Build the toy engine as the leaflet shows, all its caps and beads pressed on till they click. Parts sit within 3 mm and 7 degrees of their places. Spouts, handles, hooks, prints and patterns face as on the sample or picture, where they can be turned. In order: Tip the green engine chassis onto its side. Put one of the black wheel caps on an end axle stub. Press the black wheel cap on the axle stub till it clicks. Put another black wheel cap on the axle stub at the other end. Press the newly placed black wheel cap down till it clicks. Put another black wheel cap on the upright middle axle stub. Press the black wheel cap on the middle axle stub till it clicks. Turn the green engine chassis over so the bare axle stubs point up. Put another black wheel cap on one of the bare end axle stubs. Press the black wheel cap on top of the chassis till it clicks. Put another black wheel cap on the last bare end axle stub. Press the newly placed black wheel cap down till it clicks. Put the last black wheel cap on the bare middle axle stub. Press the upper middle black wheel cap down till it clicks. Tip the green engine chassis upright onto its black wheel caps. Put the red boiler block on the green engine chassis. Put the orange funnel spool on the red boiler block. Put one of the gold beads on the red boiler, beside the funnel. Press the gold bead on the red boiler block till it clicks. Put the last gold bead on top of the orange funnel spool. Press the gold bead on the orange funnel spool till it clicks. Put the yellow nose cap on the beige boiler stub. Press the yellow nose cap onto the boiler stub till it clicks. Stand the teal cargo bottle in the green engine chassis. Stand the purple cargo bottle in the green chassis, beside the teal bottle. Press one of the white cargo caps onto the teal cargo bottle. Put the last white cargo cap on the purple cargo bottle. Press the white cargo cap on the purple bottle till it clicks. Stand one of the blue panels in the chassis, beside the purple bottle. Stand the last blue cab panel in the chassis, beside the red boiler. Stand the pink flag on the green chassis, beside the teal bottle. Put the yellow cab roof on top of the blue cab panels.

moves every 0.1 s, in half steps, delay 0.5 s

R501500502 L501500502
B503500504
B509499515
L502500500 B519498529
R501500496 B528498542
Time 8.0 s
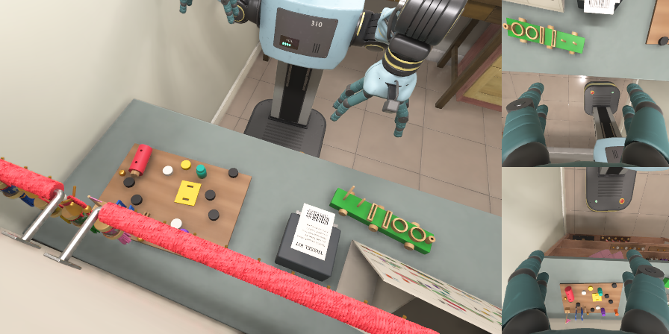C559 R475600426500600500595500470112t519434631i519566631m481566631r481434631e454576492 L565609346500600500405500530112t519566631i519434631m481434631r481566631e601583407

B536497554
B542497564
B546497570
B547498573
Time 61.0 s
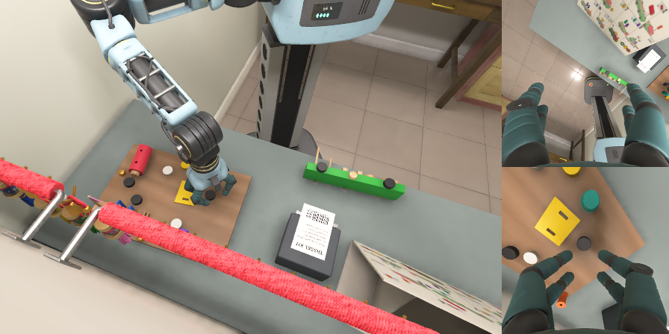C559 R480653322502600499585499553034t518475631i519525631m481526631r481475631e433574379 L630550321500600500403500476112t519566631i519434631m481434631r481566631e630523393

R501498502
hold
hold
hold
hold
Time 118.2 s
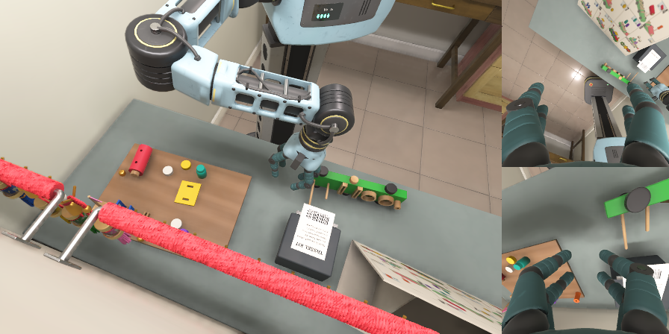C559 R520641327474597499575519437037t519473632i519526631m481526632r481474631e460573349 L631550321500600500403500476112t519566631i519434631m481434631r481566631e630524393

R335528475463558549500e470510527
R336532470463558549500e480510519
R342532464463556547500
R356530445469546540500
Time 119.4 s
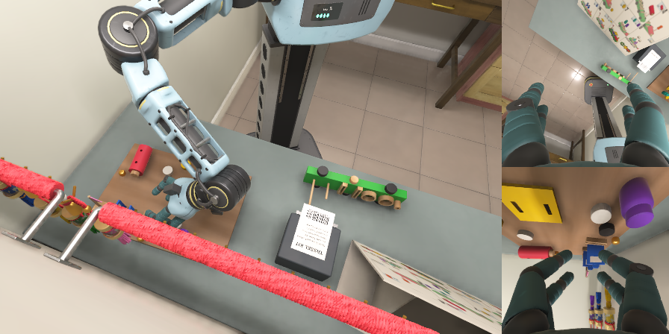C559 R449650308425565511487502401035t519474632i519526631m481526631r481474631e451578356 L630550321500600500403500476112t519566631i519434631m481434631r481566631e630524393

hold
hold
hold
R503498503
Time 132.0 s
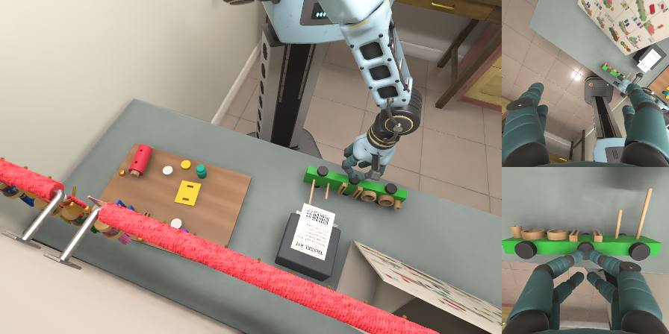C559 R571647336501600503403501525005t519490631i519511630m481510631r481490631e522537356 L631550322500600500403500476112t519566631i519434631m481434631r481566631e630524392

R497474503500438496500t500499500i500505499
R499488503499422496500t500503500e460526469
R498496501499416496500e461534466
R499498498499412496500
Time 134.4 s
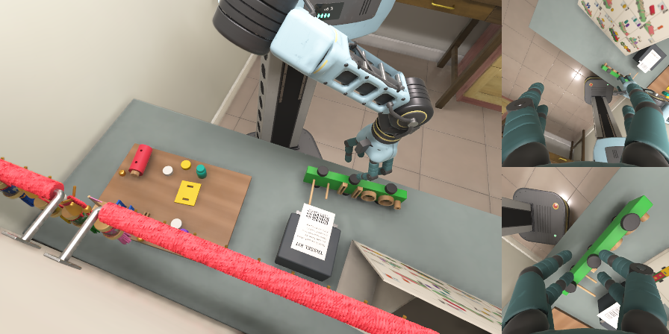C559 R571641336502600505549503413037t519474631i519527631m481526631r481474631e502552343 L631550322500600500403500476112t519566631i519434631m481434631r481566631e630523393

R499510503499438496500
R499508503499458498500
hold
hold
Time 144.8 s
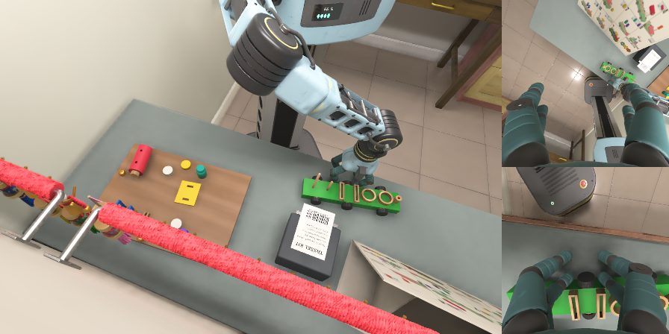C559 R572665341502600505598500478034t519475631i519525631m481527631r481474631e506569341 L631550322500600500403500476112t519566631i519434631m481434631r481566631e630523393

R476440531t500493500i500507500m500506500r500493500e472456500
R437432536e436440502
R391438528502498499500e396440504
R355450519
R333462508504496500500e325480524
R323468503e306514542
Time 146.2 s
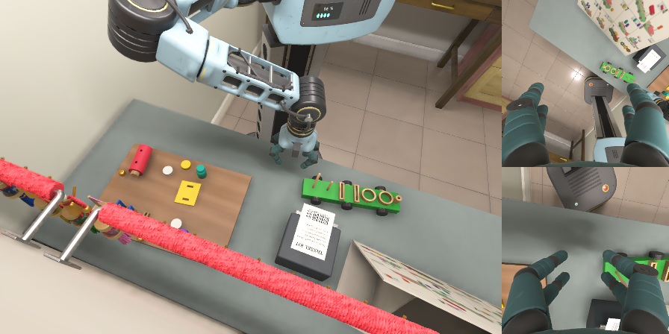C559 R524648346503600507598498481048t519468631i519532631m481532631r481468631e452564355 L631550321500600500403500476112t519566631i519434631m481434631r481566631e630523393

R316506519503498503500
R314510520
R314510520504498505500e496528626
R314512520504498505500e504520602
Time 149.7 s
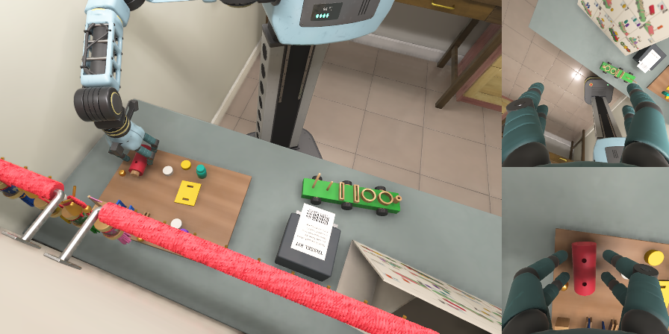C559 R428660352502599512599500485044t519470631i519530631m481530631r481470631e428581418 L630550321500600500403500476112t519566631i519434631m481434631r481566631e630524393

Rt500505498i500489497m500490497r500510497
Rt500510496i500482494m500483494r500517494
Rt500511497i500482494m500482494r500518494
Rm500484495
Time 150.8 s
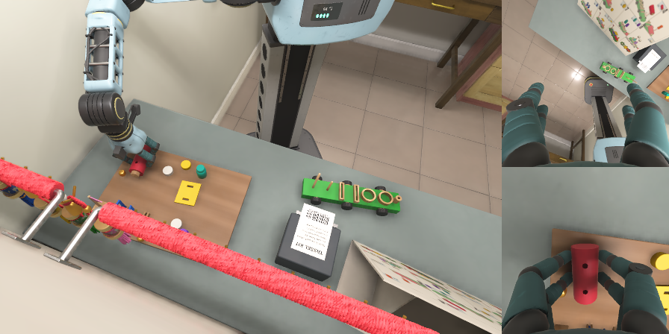C559 R428662352502599512599500485033t519475630i519524631m481524630r481475631e428582418 L630550322500600500403500476112t519566631i519434631m481434631r481566631e630524392

R658430476498558501500
R660432475498558501500
R663434476497560499500
R665438476497560499500
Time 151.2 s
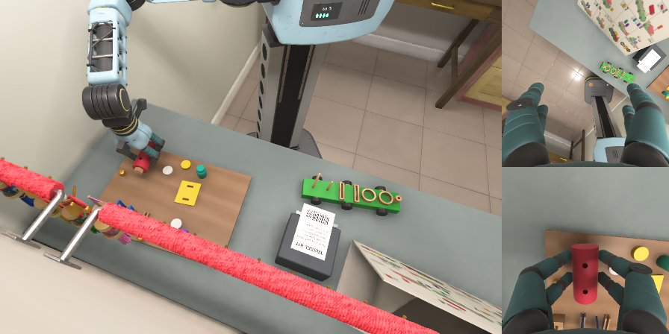C559 R438653350503599511597500474033t519475630i519524631m481524630r481475631e428582418 L630550322500600500403500476112t519566631i519434631m481434631r481566631e630524393

R669446476497560499500
R672456477499560498500
R674466476499562496500
R675476476500564496500e562436346
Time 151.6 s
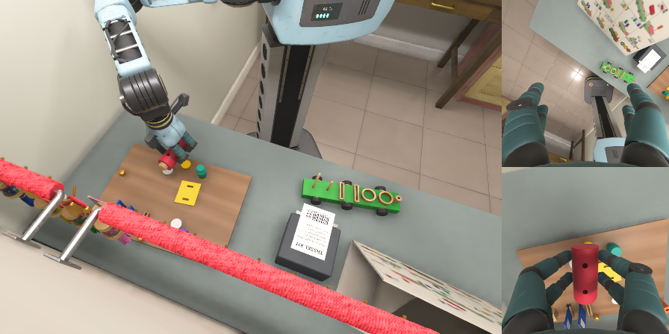C559 R462643346504600508584501446033t519475630i519524631m481524630r481475631e427581408 L630550322500600500403500476112t519566631i519434631m481434631r481566631e630524393

R675486476500564494500e585434346
R675494474500564494500
R675500474500564494500
R677506475500564494500
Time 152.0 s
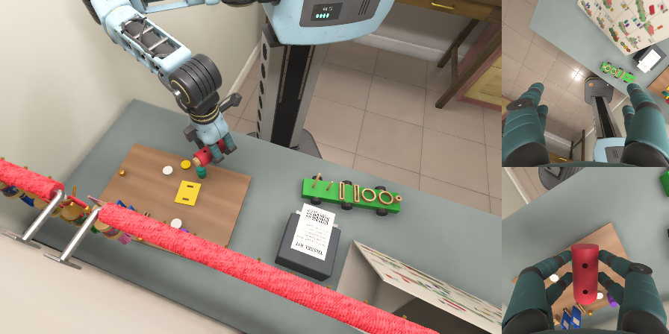C559 R488635341505600505562501422033t519475630i519524631m481524630r481475631e430573387 L630550321500600500403500476112t519566631i519434631m481434631r481566631e630524393

R677508475500566494500
R670510478500564494500e649478409
R643512482500552494500
R611514486500538494500
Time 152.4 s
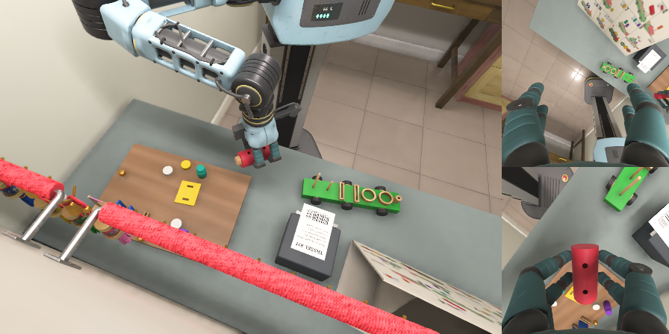C559 R515633336508600503532500405033t519475630i519524631m481524630r481475631e444564363 L631550321500600500403500476112t519566631i519434631m481434631r481566631e630524393

R568512492
hold
hold
R505500502
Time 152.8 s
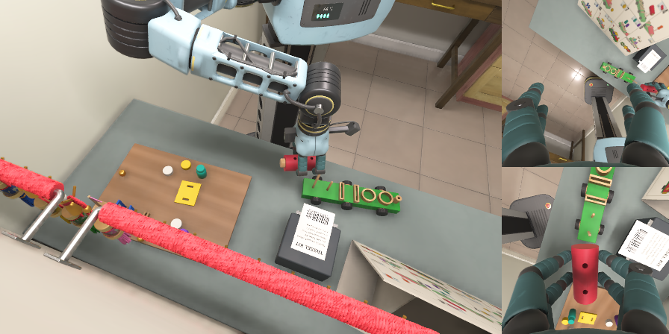C559 R542634332510600500498500400033t519475630i519524631m481524630r481475631e466560348 L631550321500600500403500476112t519566631i519434631m481434631r481566631e630524393

hold
hold
hold
hold
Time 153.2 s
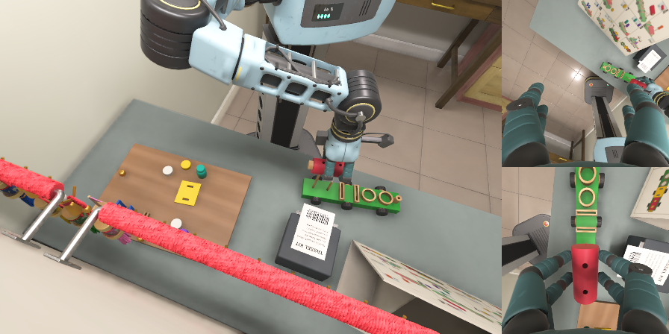C559 R553636330511599498485500401033t519475630i519524631m481524630r481475631e474560345 L631550322500600500403500476112t519566631i519434631m481434631r481566631e630524393

hold
hold
hold
R496500501
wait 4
R498510501500502500500
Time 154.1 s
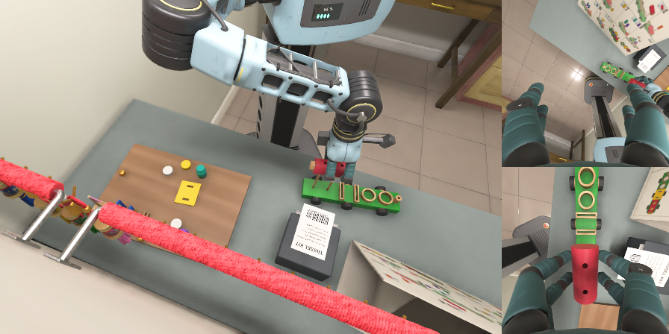C559 R553636330512599498485500401033t519475630i519524631m481524630r481475631e474560345 L631550322500600500403500476112t519566631i519434631m481434631r481566631e630524393

R498520501498504501500
R498526501
R500522500
R500514500
R499508503
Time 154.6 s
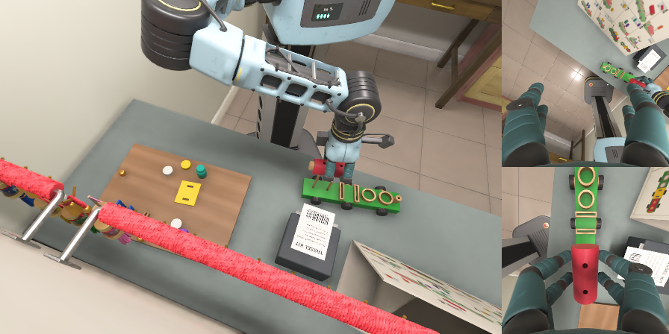C559 R553636330512599498485500401033t519475630i519524631m481524630r481475631e474560345 L631550322500600500403500476112t519566631i519434631m481434631r481566631e630524393

hold
R499500503
hold
hold
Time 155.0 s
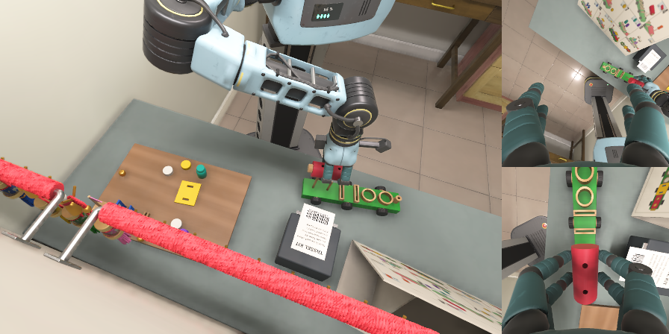C559 R553640330512599497484499401033t519475630i519524631m481524630r481475631e474562344 L631550321500600500403500476112t519566631i519434631m481434631r481566631e630524393

R499512503
R499524503
R499534503
R501538502
R501540502
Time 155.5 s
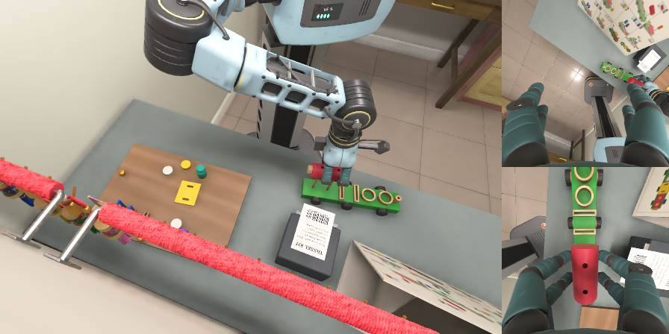C559 R552641330512599497484499401033t519475630i519524631m481524630r481475631e474562344 L631550322500600500403500476112t519566631i519434631m481434631r481566631e630524393

R501540502
R498540501
R499540503e511516496
R499540503e511516496
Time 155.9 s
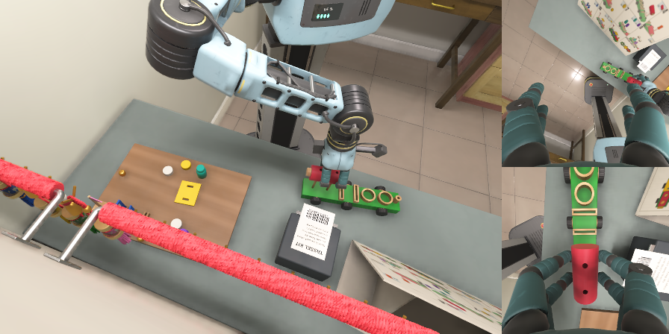C559 R552645330512599497484499401033t519475630i519524631m481524630r481475631e475564344 L631550322500600500403500476112t519566631i519434631m481434631r481566631e630524393

R499538503e509514496
R501530502
R501522502
R501512502
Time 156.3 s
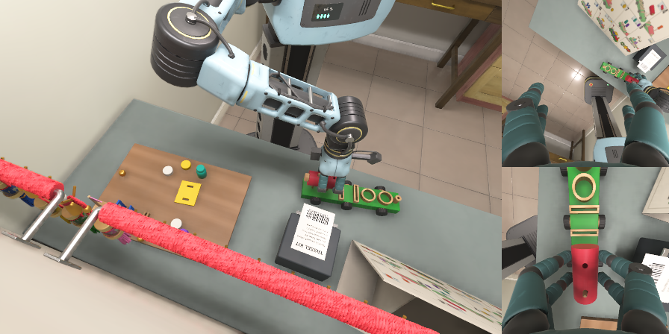C559 R552652330512599497484499401033t519475630i519524631m481524630r481475631e476567343 L631550321500600500403500476112t519566631i519434631m481434631r481566631e630524393

R499506503
hold
hold
Rt500507498i500487496m500488496r500513496
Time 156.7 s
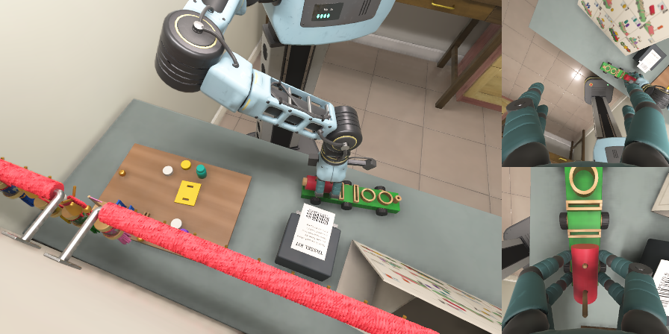C559 R552657330512599497484499401033t519475630i519524631m481524630r481475631e478569342 L631550321500600500403500476112t519566631i519434631m481434631r481566631e630523393

Rt500502499i500496499m500496499r500504499
Rt500499500i500501500m500501500r500499500
Rt500497500i500503500m500503500r500497500
Rt500495500i500505500m500505500r500495500
Rt500493500i500507500m500507500r500494500
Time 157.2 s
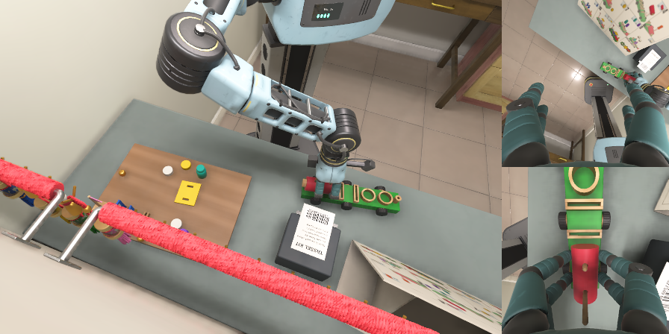C559 R552658330512599497484499401033t519475630i519524631m481524630r481475631e478570342 L631550322500600500403500476112t519566631i519434631m481434631r481566631e630523393

R501500502t500495500m500505500
Ri500503500
Rt500500501
hold
R498498501
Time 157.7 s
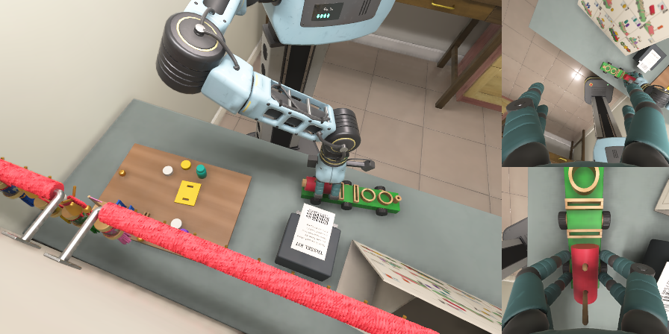C559 R552658330512599497484499401043t519470630i519529631m481529630r481471631e478570342 L631550322500600500403500476112t519566631i519434631m481434631r481566631e630523393

R498496501
R498490501
R501470502500502500500
R499444503501504502500
R496412500504506505500
R482390492506508510500t500505500i500495501m500496501r500505501e487448510
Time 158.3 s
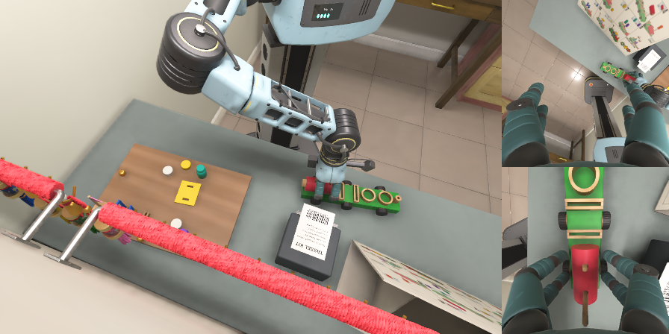C559 R552658330512599497484499401048t519468631i519532631m481532630r481468631e478570342 L631550322500600500403500476112t519566631i519434631m481434631r481566631e630523393

R454396477508512516500i500495501e477450513
R426414460508514520500t500505500i500495500m500496500r500505500e468460517
R401444445509518522500t500505500i500495500m500495500r500505500e458476519
R385468438509518522500t500502499i500497499m500498499r500503499e456488520
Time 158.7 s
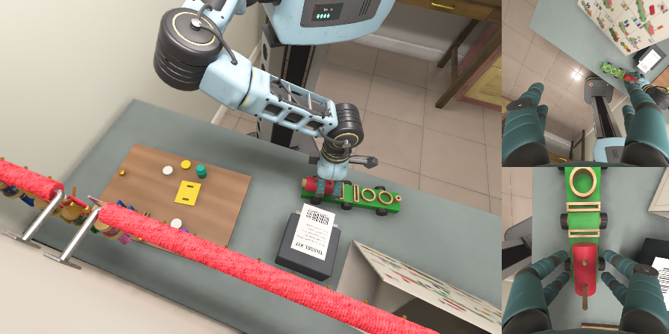C559 R552651330511599498482500402048t519468631i519532631m481532630r481468631e476567343 L631550321500600500403500476112t519566631i519434631m481434631r481566631e630523393

R377488435509518522500t500505499i500491498m500491499r500509498e458496519
R374502432508516520500t500502499i500497499m500498499r500503499e464502517
R374514432506516521500t500506499i500492498m500492498r500508498
R374524432506516521500t500499501i500502501m500501501r500498501
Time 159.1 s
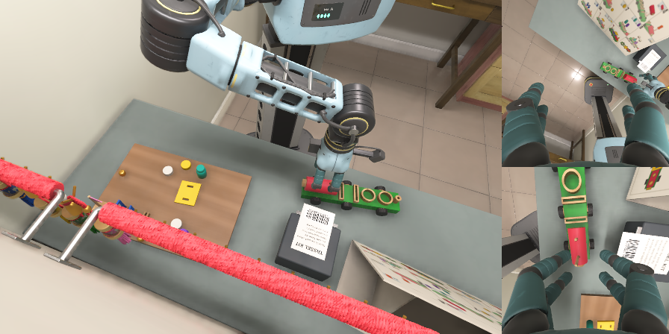C559 R543637325502600501475501403037t519474631i519527631m481528631r481473631e471560345 L631550322500600500403500476112t519566631i519434631m481434631r481566631e630524393

R377534433505516524500
R379542434505516524500
R384552430504516522500t500499500
R391560427504514520500e529532480
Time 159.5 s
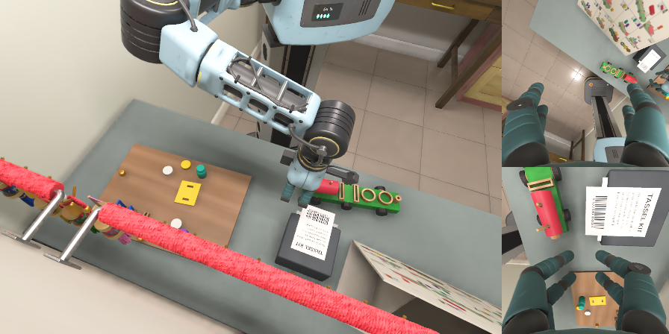C559 R524636314492600506466503406027t519478630i519521630m481523630r481478630e465560348 L631550321500600500403500476112t519566631i519434631m481434631r481566631e630524393

R407568418502510516500
R423574414
R444568423
R462558437
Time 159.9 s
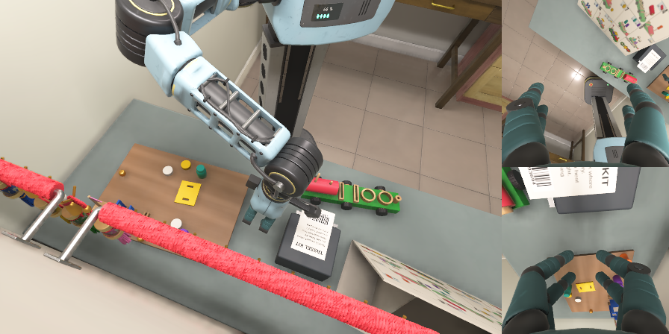C559 R505642303482598511457502410031t519476631i519523631m481524631r481477631e463564349 L631550321500600500403500476112t519566631i519434631m481434631r481566631e630524393

R478536461
R488520481
hold
hold
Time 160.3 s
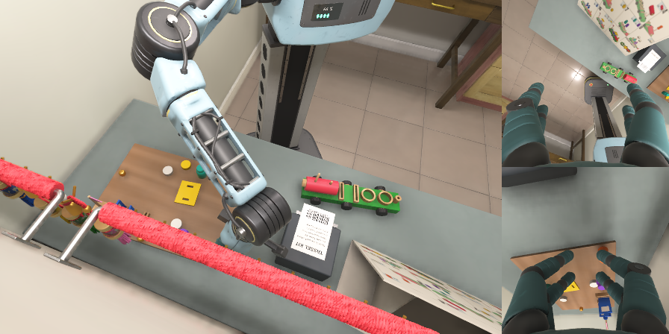C559 R492653290476596514453501412031t519476631i519523631m481524631r481476631e470570345 L631550321500600500403500476112t519566631i519434631m481434631r481566631e630523393

hold
hold
hold
hold
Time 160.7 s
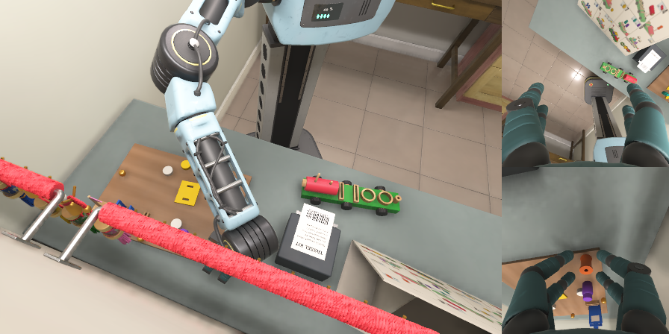C559 R489658285475596513453500412031t519476631i519523631m481524631r481476631e475575343 L631550321500600500403500476112t519566631i519434631m481434631r481566631e630523393

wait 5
R484506515
R466514524499500498500
R456518530
R459516527t500506500i500494500m500494500r500506500
R471510518t500512500i500488500m500488500r500512500
R483504511t500512500i500488500m500488500r500512500
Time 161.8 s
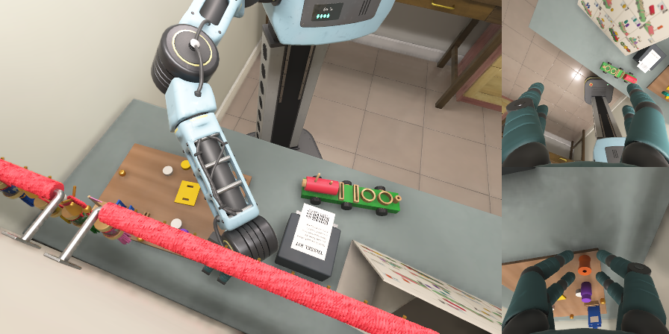C559 R489658285475596513454500411031t519476631i519523631m481524631r481476631e474575343 L631550321500600500403500476112t519566631i519434631m481434631r481566631e630523393

R492502507t500502499i500496499m500495499r500504499
R496500506t500504498i500491496m500493497r500506497
Rt500508496i500484493m500489494r500510495
Rt500510495i500483492m500487493r500513494
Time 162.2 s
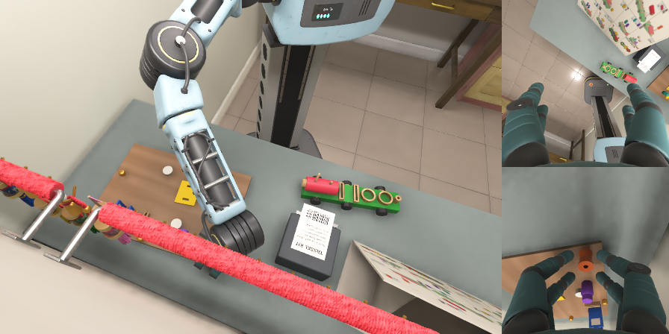C559 R483661289476596512454500411026t519479631i519521631m481522631r481479631e468575346 L630550322500600500403500476112t519566631i519434631m481434631r481566631e630523393

Rt500513496i500482493m500488495r500512495
Rt500512496m500492497
Ri500482493
hold
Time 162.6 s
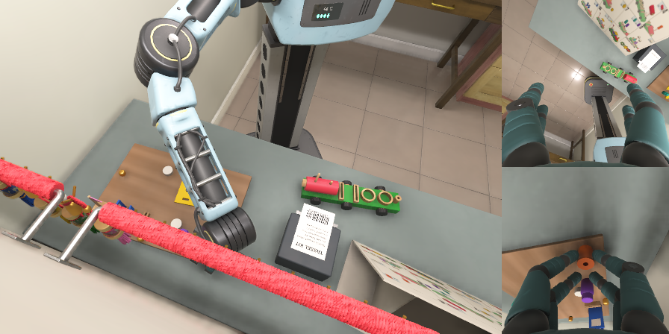C559 R481661289476596513454500411017t519484631i519516631m481512630r481488630e466575346 L631550321500600500403500476112t519566631i519434631m481434631r481566631e630523393

R505498502
R519488499
R536480503
R542478535e494478500
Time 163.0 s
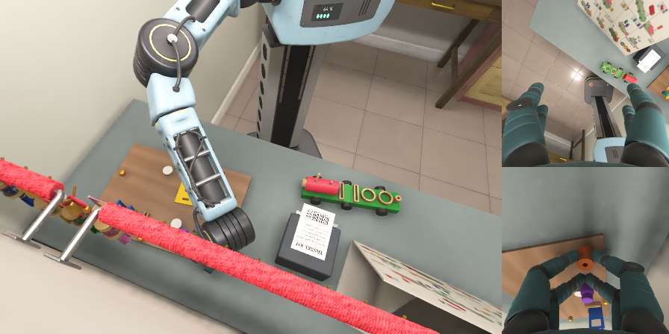C559 R481661290476596513454500411015t519485631i519516631m481506627r481494627e466575346 L631550321500600500403500476112t519566631i519434631m481434631r481566631e630523393

R543480576e466468518
R546478606500498500500e446472528
R553472619500496500500e445482530
R564464619500494500500
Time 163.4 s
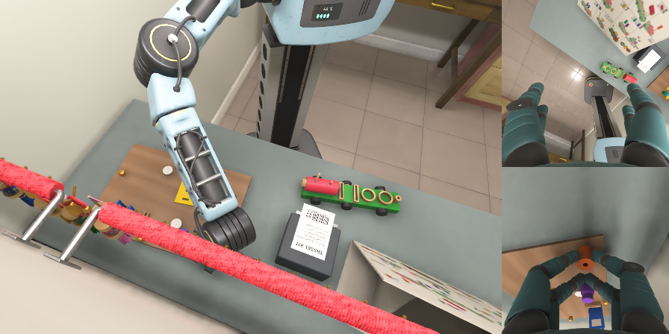C559 R482661289476596513453500411015t519485631i519516631m481505628r481494628e467574346 L630550321500600500403500476112t519566631i519434631m481434631r481566631e630523393

R574456615502494499500
R581452608502492499500
R591450599502492499500
R599450588503492501500
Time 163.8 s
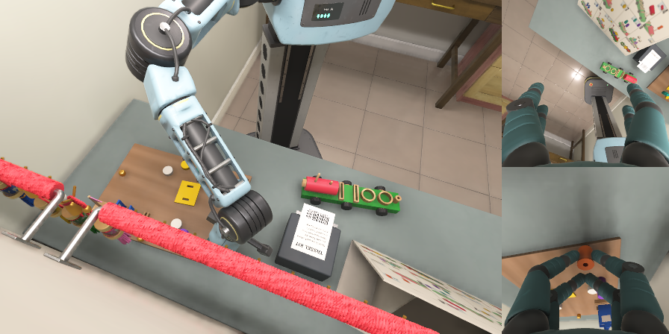C559 R489657300476596512454499411015t519485631i519516631m481505628r481494628e460570350 L631550321500600500403500476112t519566631i519434631m481434631r481566631e630523393

R607448576503492501500e551478471
R616448559503492501500e571474463 Le498506494
R624446546502492499500e586474462
R628448535502492499500e599476463
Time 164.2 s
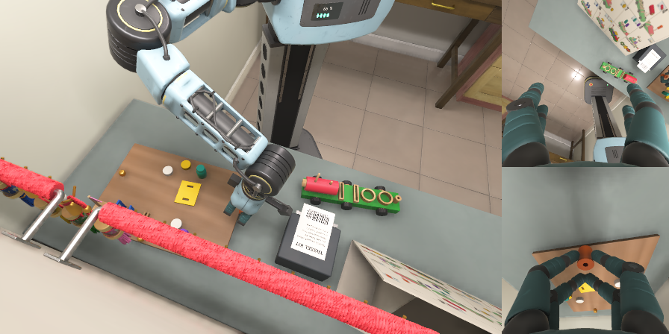C559 R501651317476596511458499409015t519485631i519516631m481505628r481494628e457567352 L631550321500600500403500476112t519566631i519434631m481434631r481566631e630523393

R626450530500492500500
R611462525
R589474518500496500500
R556488512
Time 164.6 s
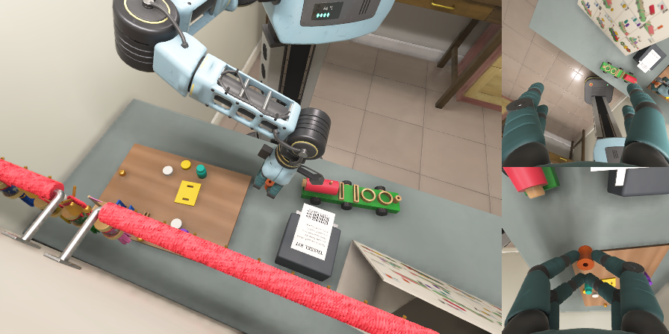C559 R518643328474596510462499408015t519485631i519516631m481505628r481494628e466563347 L631550322500600500403500476112t519566631i519434631m481434631r481566631e630523393

R529494508501498497500
R510498504
hold
hold
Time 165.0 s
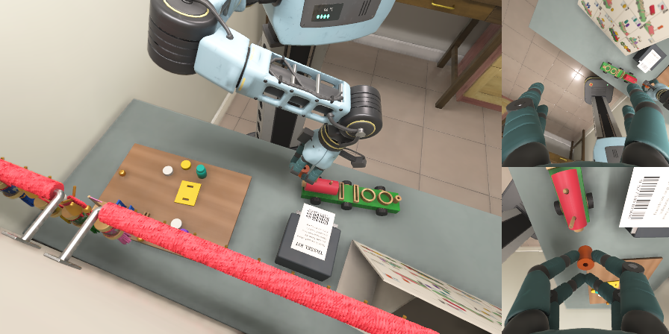C559 R537636332473596509466499406015t519485631i519516631m481505628r481494628e481561343 L631550321500600500403500476112t519566631i519434631m481434631r481566631e630524393

hold
hold
hold
R498500501
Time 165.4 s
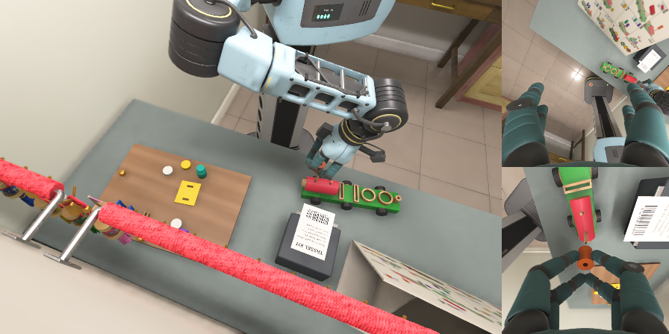C559 R542635333474596509466500406015t519485631i519516631m481505628r481494628e484561342 L631550322500600500403500476112t519566631i519434631m481434631r481566631e630524393

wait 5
R504510499498500501500
R509520496
R509526496
R506526500
R503518501
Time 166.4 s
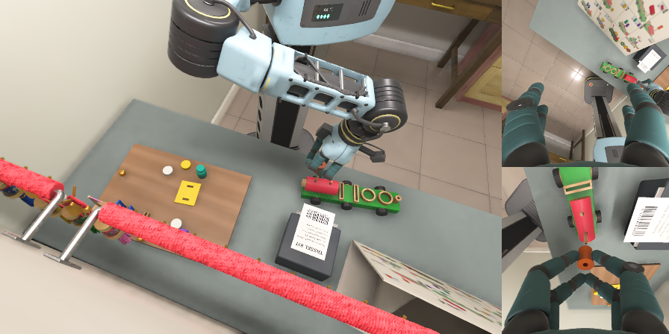C559 R542635333474596509467500406015t519485631i519516631m481505628r481494628e484561342 L631550322500600500403500476112t519566631i519434631m481434631r481566631e630524393

hold
hold
hold
hold
